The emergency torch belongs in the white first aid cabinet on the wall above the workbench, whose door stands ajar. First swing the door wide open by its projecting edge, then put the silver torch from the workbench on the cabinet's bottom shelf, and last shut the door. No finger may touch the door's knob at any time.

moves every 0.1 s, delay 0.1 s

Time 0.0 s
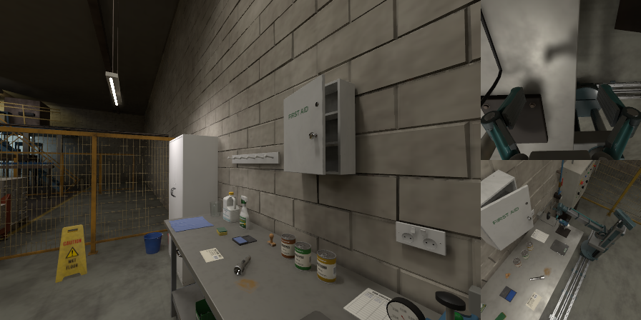C499 R657615338500600500552500414096e642569320 E559499

hold
R500499500
R500495500e500495500
R500488500e500488500
R500481500e500481500
R500475500e500475500
R500470500e500470500
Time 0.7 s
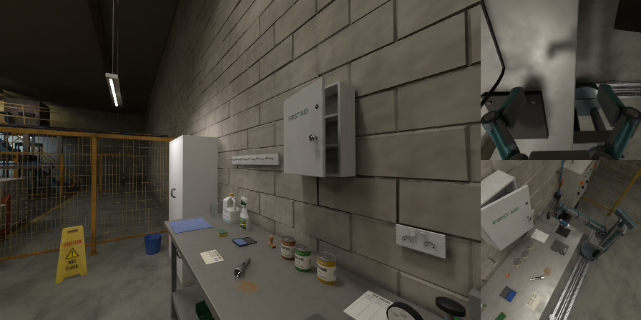C499 R657614338500600500552500414096e642569320 E559499

R500468500e500468500
R500468500e500468500
R500469500e500469500
R500470500e500470500
R500470500e500470500
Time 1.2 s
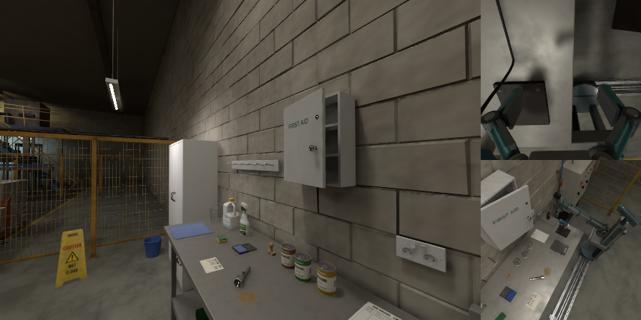C499 R657613338500600500552500414096e642569320 E559499

R500470500e500470500
R500471500e500471500
R500472500e500472500
R500473500e500473500
R500473500e500473500
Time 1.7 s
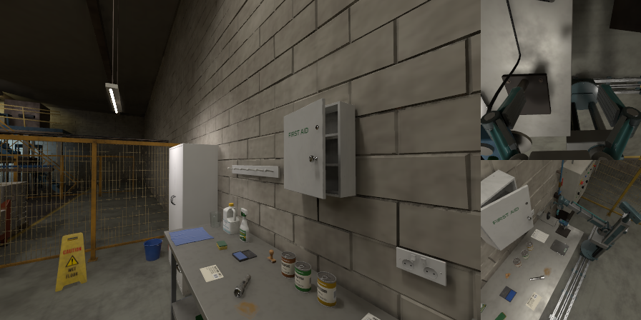C499 R657613338500600500552500414096e642567320 E559499

R500472500e500472500
R500472500e500472500
R500472500e500472500
R500473500e500473500
R500474500e500473500
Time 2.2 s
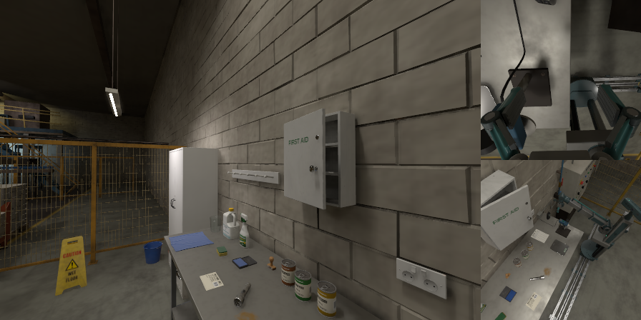C499 R657613338500600500552500414096e642567320 E559499

R500477500e500476500
R500482500e499480499
R500488500
hold
R500498500
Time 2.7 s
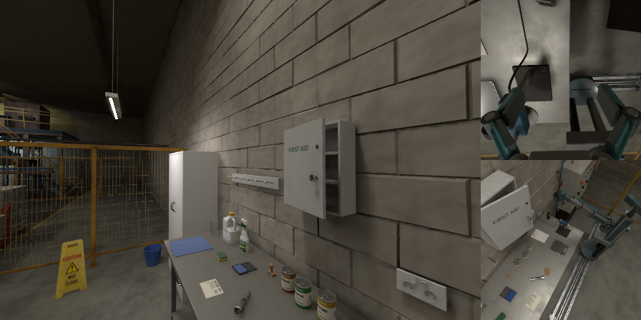C499 R657615338500600500552500414096e642569320 E559499

hold
hold
R500490500504498498497
R500480499508496496493
R500469498512493493500
R500463497515491491489
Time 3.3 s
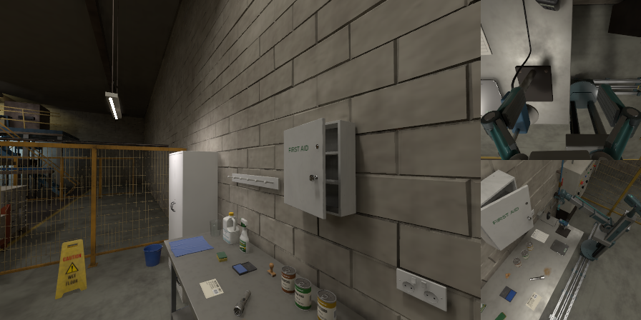C499 R657610337504600507555504417091e640564316 E559499

R500461497517490490500
R499460496519489490496
R498461494519489489500
R498463493519489489496
R498464493519489489500
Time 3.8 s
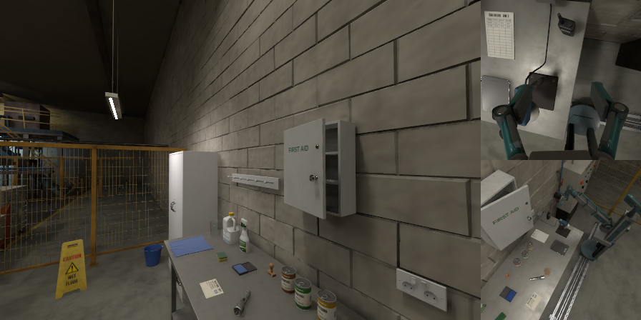C499 R657595336514594531567514428080e635556304 E559499

R498466492520489489497
R497467491520489489500
R497468490520489489497
R497469490520489489500
R497471490519489489497
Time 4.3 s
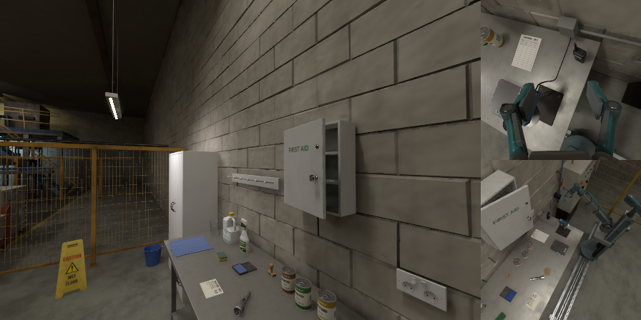C499 R656579332520576562582521447072e630551283 E559499

R497472489519489489500
R497472489519489489500
R496473488520489490500
R496473487520489490495
R495474487520489489500
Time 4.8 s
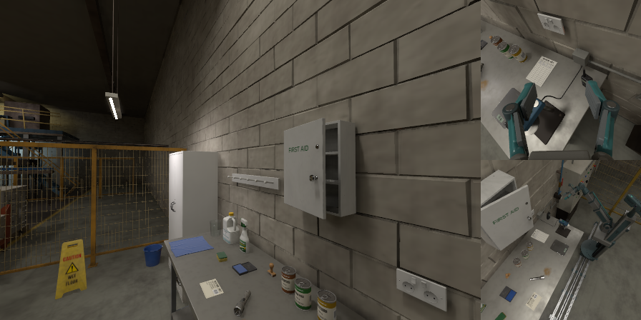C499 R654568327518553583592520467064e628553268 E559499

R496475487520489489500
R496476486520489489500
R496476486520489489496
R496476486520489489500
R495477486519490490500
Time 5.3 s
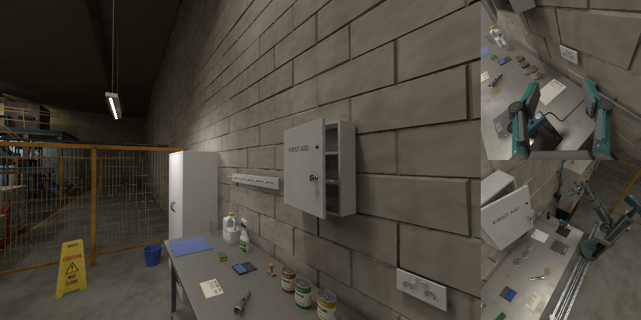C499 R652557321510524596598512487060e630559256 E559499

R495478487518490490500
R496480488516491491500
R497484490513493493500
R498489493510495495497
R499493496
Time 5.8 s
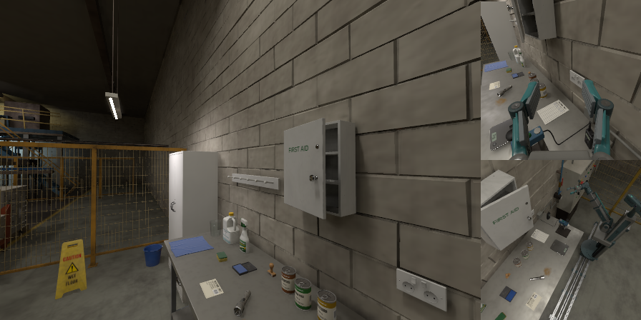C499 R651550316500502600600501500059e633563250 E559499

hold
hold
R500500500
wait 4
B500502500
B500507500
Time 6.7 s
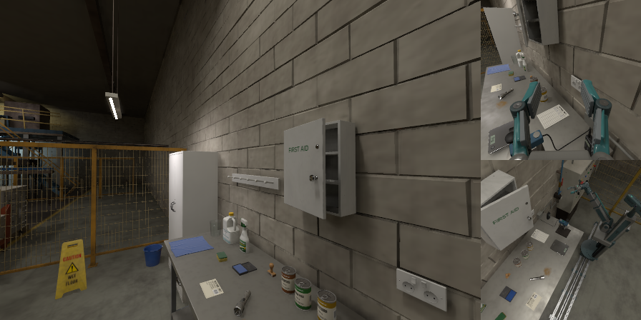C499 R651549316499500600600500501057e634564250 E559499

B500516500
B500524500
B500532500
B500540500
B500547500
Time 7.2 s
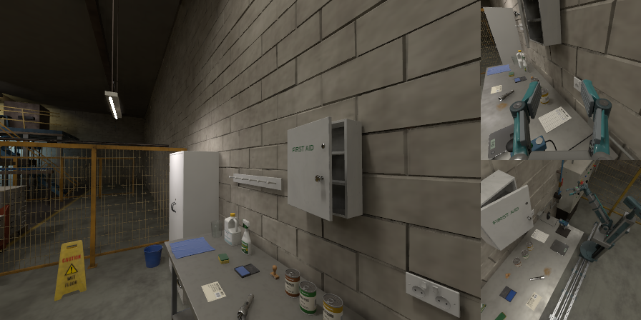C499 R651549316499500600600500501057e632564252 E559499

B500552500
B501557500
B501561500
B500565500
B500568500
